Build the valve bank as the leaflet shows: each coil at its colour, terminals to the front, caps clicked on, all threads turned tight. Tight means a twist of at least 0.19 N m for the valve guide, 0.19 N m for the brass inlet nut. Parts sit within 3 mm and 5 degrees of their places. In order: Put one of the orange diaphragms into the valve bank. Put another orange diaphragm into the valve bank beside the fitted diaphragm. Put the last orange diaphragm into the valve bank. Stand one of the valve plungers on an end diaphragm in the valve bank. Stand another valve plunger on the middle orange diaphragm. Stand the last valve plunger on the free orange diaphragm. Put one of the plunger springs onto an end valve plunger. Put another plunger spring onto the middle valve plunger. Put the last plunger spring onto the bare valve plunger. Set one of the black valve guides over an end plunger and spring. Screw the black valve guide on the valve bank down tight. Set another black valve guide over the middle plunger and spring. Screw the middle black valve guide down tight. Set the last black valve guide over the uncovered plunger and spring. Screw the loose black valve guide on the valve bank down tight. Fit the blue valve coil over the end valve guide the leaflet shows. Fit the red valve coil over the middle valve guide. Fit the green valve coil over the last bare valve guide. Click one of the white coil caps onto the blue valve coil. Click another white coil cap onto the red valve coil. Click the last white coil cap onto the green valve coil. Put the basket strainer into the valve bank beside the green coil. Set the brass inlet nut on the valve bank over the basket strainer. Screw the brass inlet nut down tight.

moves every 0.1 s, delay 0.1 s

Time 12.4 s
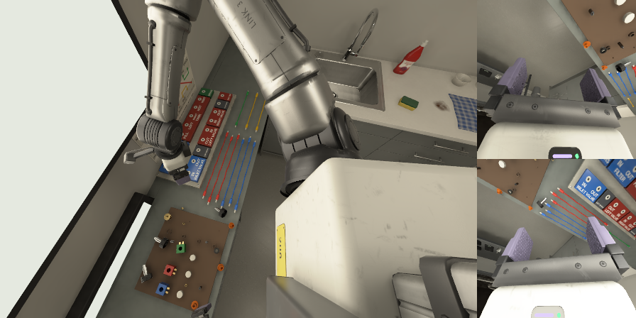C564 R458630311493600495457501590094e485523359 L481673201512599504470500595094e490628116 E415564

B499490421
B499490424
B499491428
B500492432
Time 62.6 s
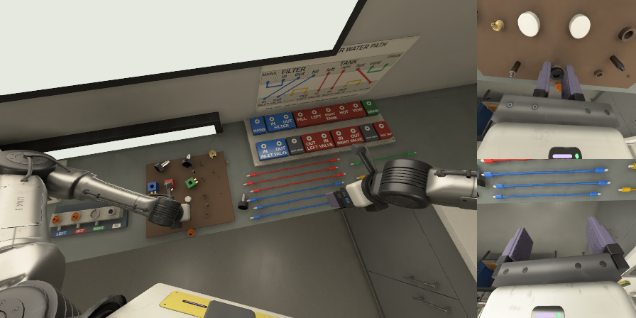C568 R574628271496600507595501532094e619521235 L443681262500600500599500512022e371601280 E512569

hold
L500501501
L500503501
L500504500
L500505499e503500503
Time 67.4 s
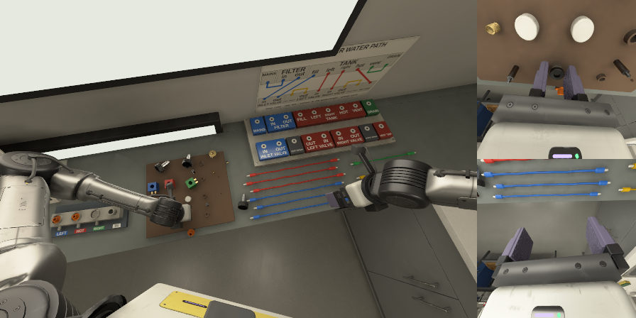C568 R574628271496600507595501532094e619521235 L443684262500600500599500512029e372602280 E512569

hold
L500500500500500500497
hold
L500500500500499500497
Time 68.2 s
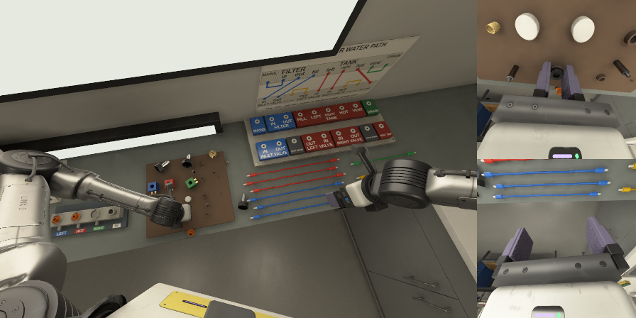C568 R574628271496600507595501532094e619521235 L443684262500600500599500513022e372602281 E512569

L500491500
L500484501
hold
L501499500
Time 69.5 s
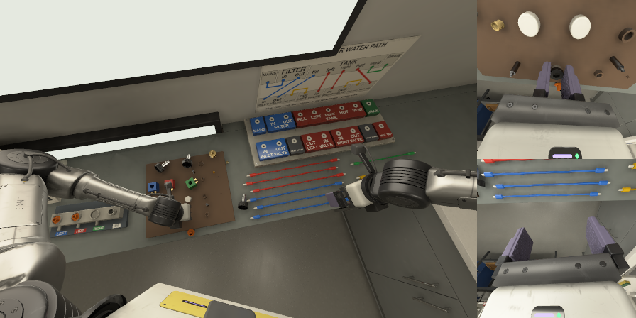C568 R574628271496600507595501532094e619521235 L443681262500600500599500513022e371601281 E512569

L500504500
L500505500
L500506500
L500506500
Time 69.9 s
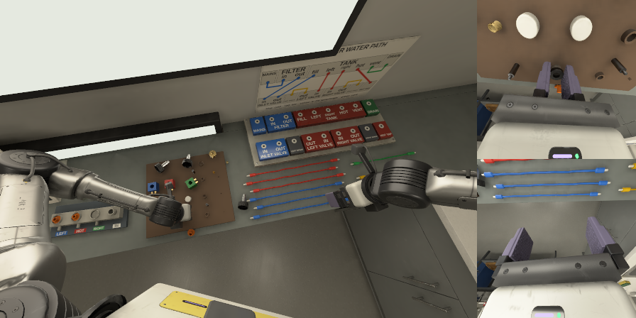C568 R574628271496600507595501532094e619521235 L443683262500600500599500513022e372602280 E512569

hold
L500501500
hold
hold
L500501500500501500510
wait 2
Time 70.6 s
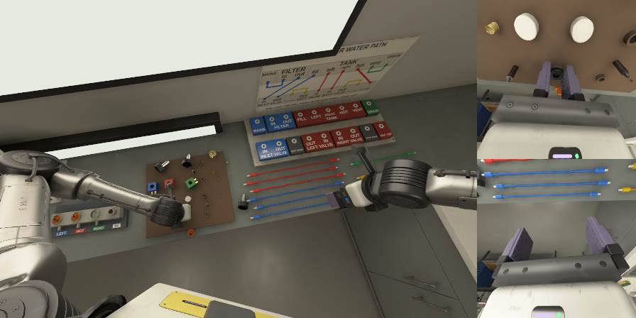C568 R574628271496600507595501532094e619521235 L443684262500600500599500512022e372602280 E512569

hold
hold
hold
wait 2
L500492500500500500506
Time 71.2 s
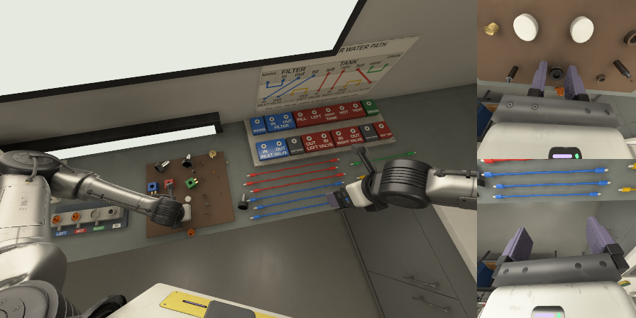C568 R574628271496600507595501532094e619521235 L443685262500600500599500512032e372602280 E512569

L500485500
L500484501
L500488501
L500493500
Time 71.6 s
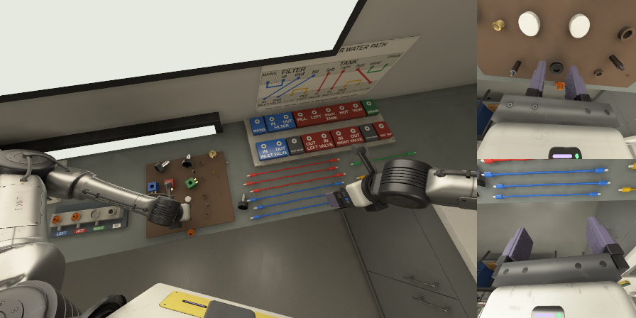C568 R574628271496600507595501532094e619521235 L443680262500600500599500512038e371600280 E512569

L500496499
hold
hold
hold
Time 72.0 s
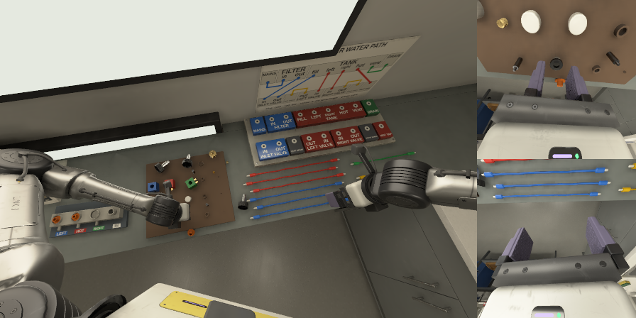C568 R574628271496600507595501532094e619521235 L443678262500600500599500512038e370599280 E512569

L500507500e502501502
L499514500e504504502
L500516500
L500513500
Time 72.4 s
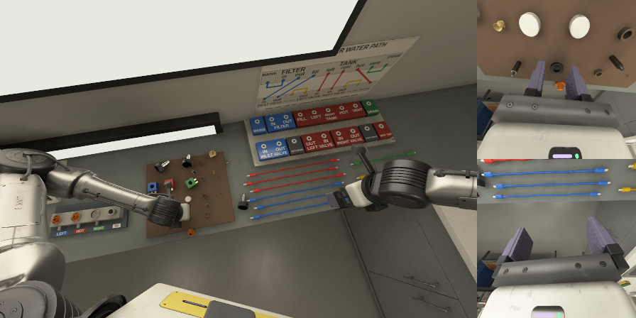C568 R574628271496600507595501532094e619521235 L443682262500600500599500512038e371600281 E512569

L500507500
hold
L500500500
L500500500500499500497
hold
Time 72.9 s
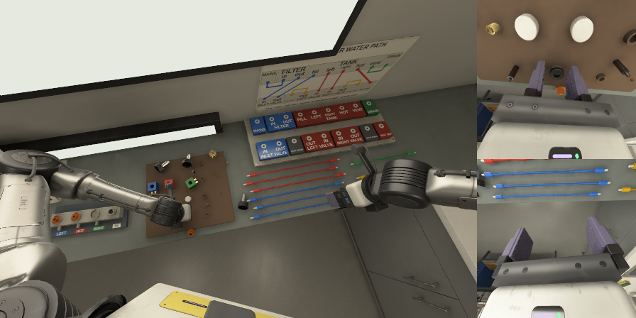C568 R574628271496600507595501532094e619521235 L443684262500600500599500512038e372602281 E512569

hold
L500500500500500500497
hold
L500500500500500500497
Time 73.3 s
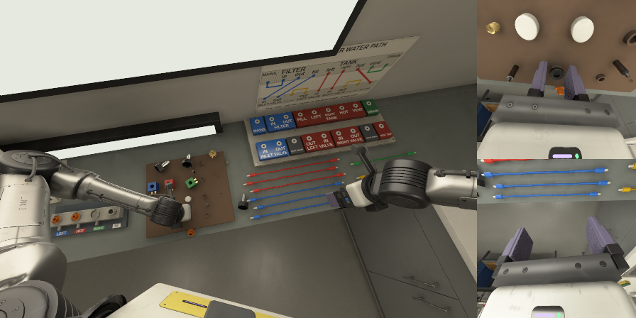C568 R574628271496600507595501532094e619521235 L443684262500600500599500513032e372602280 E512569

hold
L500500500500500500497
hold
L500500500500500500497
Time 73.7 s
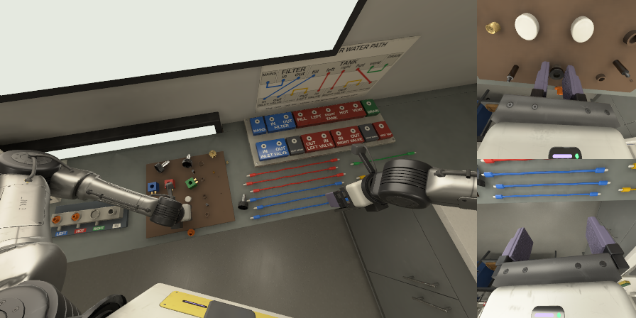C568 R574628271496600507595501532094e619521235 L443684262500600500599500513026e372602280 E512569

hold
L500500500500500500497
hold
hold
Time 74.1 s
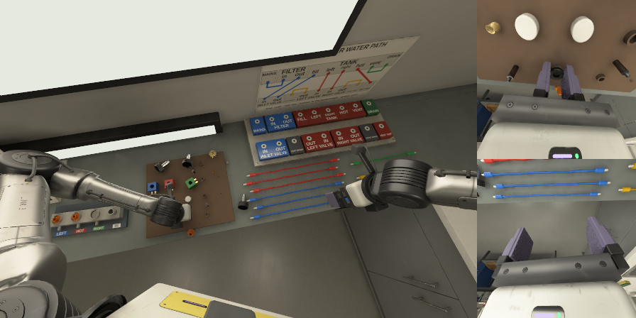C568 R574628271496600507595501532094e619521235 L443684262500600500599500513022e372602280 E512569

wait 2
L500491500
L500484500
hold
L500499501
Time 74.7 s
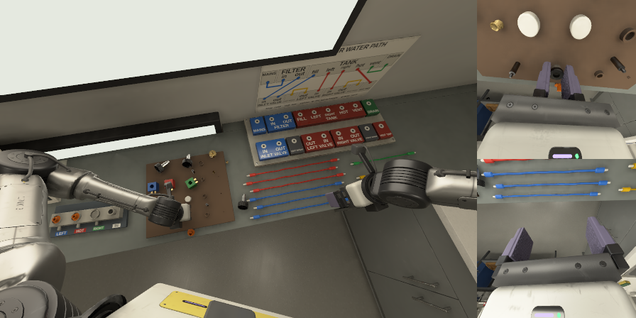C568 R574628271496600507595501532094e619521235 L443681262500600500599500513022e371600280 E512569

L501504500
hold
hold
L500501500
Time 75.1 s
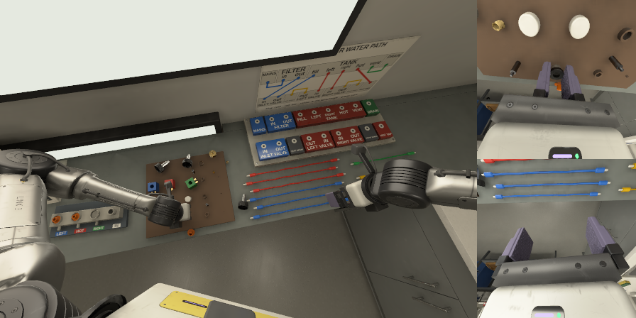C568 R574628271496600507595501532094e619521235 L443681262500600500599500513022e371601280 E512569

hold
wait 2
L500501500
L500503500
L500504500
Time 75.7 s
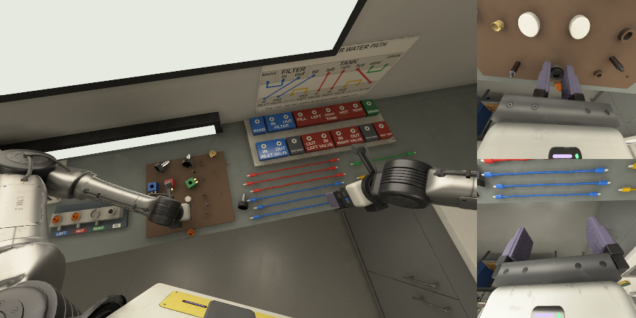C568 R574628271496600507595501532094e619521235 L443681262500600500599500513022e371601280 E512569

L500505500
L500505500
L500505500
L500504500
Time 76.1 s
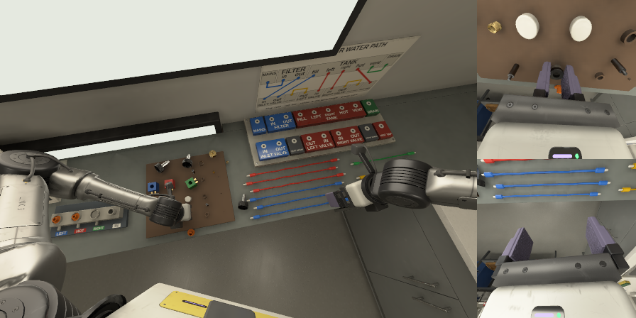C568 R574628271496600507595501532094e619521235 L443683262500600500599500513022e372602280 E512569

hold
hold
L500501500500500500510
hold
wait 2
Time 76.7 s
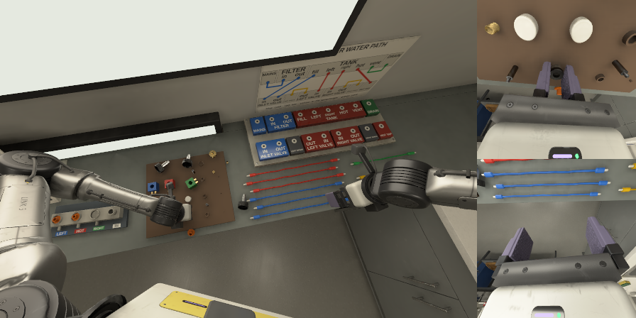C568 R574628271496600507595501532094e619521235 L443684262500600500599500513022e372602280 E512569

hold
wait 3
R500498500 L500497500e500495502
R500491500e500491500 L500491500e500489502
R500483500e500483500 L500483500e500482501
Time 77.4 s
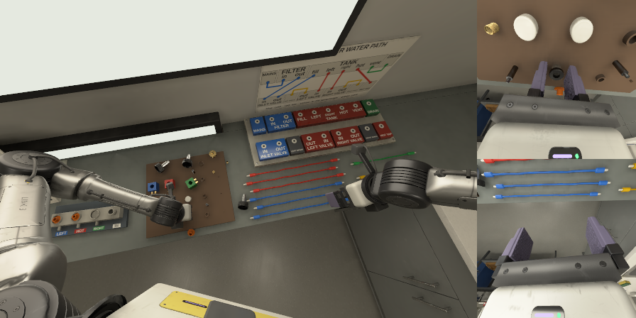C568 R574628271496600507595501532094e619521235 L443684262500600500599500513032e372602280 E512569

R500476500e500477498 L500476500e499477500
R500472500e500474496 L500472500e498474500
R500475500e500476498 L500475501e499476500
R500477500e500477500 L500477500e499477500
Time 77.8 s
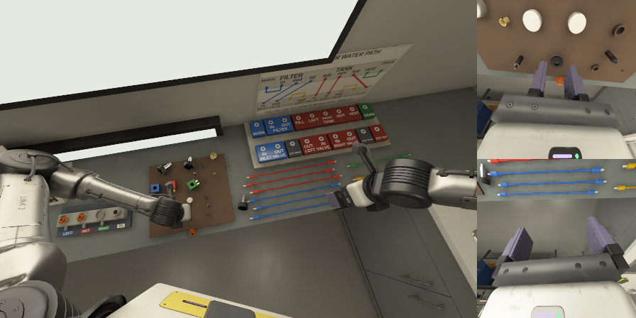C569 R578627272496600507594501534094e624521236 L447684261500600500599500515032e376602278 E512569

R500481500e500480502 L500481500e500479500
R500487500e500484504 L500487500e502483500
hold
hold
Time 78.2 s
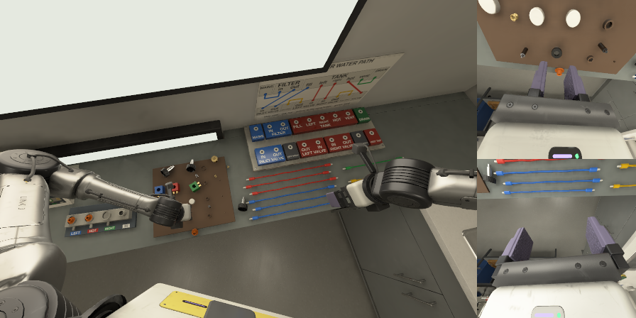C568 R577629276496600507594501534094e623522240 L447685265500600500599500515032e376603282 E512569

hold
hold
hold
L503500494503500500500
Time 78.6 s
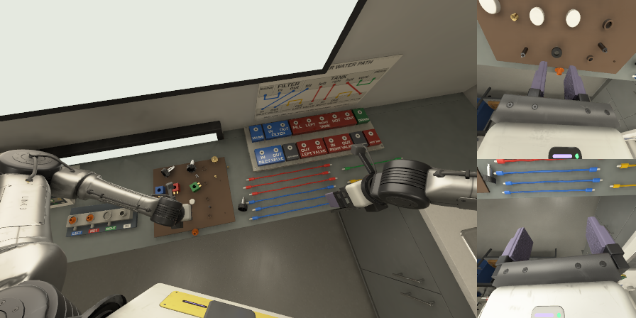C569 R577627270496600507595501532094e622520234 L446683261500600500599500513032e375601279 E512569

L506502486507500501497
L510510477512501503500
L512517472517501505500
L514523469520500505500
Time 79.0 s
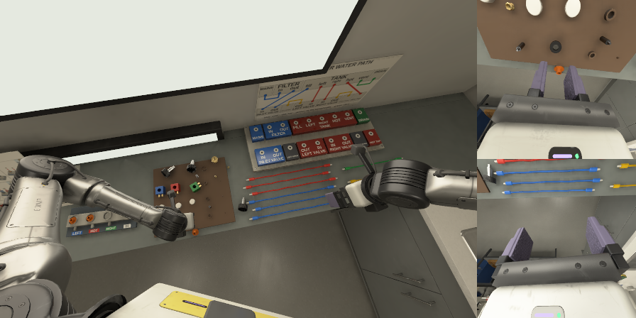C569 R577627271496600507595501532094e622520234 L448685256498600509599501513032e379607278 E512569

L514524470521500504500e537551483
L511521477517500503500e532540485
L508516486511500502500
L503510493506500502500
